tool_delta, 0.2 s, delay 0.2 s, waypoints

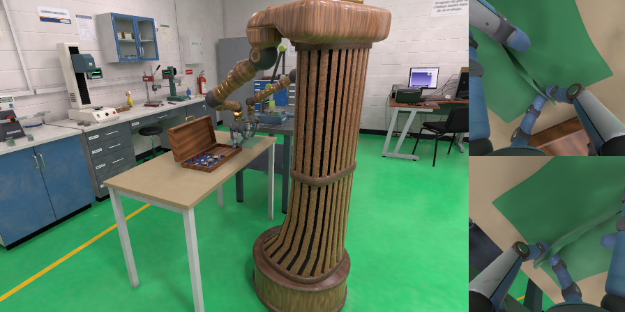R 119 622 2137, 0 100 0, -96 0 26, 1, tips 0 -8 179, 146 0 157, 0 12 179, -146 0 158. L 14 623 1922, 0 100 0, 96 0 -27, 6, tips 0 11 178, 144 0 159, 0 -15 178, -146 0 158. Base. Camera 641, -1 35 94, 100 4 0

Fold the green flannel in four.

R500499503500500500499t500509496i497500504m500488494r501500501 L500500500500500500494t500493500i502500499m499507500r499500500 B500500500
